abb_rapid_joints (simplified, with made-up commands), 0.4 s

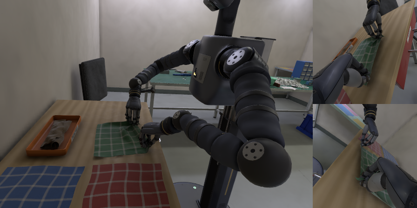R joints 44 59 -74 116 95 -38 -50, 378 -109 829, 2 22 -97, 7 97 22, 0, tips 14 37 125, 21 50 125, 5 53 128, -13 48 122, -28 49 110. L joints 36 61 -84 139 3 -45 56, 338 94 834, 15 -17 -97, -72 66 -22, 0, tips 14 -38 125, 21 -50 125, 4 -46 125, -13 -47 121, -28 -49 109. Torso joints 699. Base. Camera 460 771 1279, -19 -91 -36, -98 17 9
T_ROB_R: MoveAbsJ [43.5,59.2,-73.9,116.3,94.6,-37.9,-49.5], v10, fine, tool0;
T_ROB_R: g_MoveTo 0.0;
T_ROB_R: Set_thumb [14.3,37.1,124.9];
T_ROB_R: Set_index [21.3,50.0,125.5];
T_ROB_R: Set_middle [4.7,52.9,127.7];
T_ROB_R: Set_ring [-12.6,47.7,122.3];
T_ROB_R: Set_little [-27.9,48.8,109.6];
T_ROB_L: MoveAbsJ [35.8,61.1,-84.1,138.5,2.6,-45.3,55.8], v10, fine, tool0;
T_ROB_L: g_MoveTo 0.0;
T_ROB_L: Set_thumb [14.5,-38.5,125.0];
T_ROB_L: Set_index [21.3,-50.1,125.5];
T_ROB_L: Set_middle [3.7,-46.1,125.0];
T_ROB_L: Set_ring [-12.8,-47.2,121.2];
T_ROB_L: Set_little [-27.5,-48.7,109.3];
Set_torso [698.6];
Set_base [0.0,0.0,0.0];

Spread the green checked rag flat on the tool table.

T_ROB_R: MoveAbsJ [43.4,59.6,-74.5,117.4,92.6,-38.0,-47.7], v20, fine, tool0;
T_ROB_R: g_MoveTo 0.5;
T_ROB_R: Set_thumb [16.7,54.3,118.7];
T_ROB_R: Set_index [19.6,40.6,121.8];
T_ROB_R: Set_middle [4.4,43.9,123.2];
T_ROB_R: Set_ring [-12.4,47.5,121.8];
T_ROB_R: Set_little [-27.5,49.2,109.6];
T_ROB_L: MoveAbsJ [34.3,60.5,-84.7,138.9,0.3,-47.3,55.6], v30, fine, tool0;
T_ROB_L: Set_thumb [16.6,-55.6,118.9];
T_ROB_L: Set_index [20.4,-38.7,121.8];
T_ROB_L: Set_middle [4.3,-42.8,123.6];
T_ROB_L: Set_ring [-12.8,-47.5,121.6];
T_ROB_L: Set_little [-27.5,-49.6,109.2];
Set_base [-0.1,0.0,0.0];
